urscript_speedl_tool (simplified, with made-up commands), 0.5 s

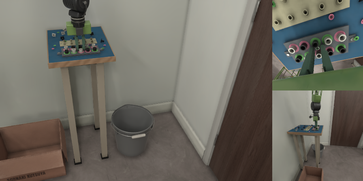R -254 588 1161, 0 100 0, 96 0 27, 20. Camera 1401, 2 58 81, 100 -4 0

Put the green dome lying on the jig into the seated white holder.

speedl(in_tool([0.000, 0.000, 0.009, 0.00, 0.00, 0.00]), a=5)
rq_move(231)
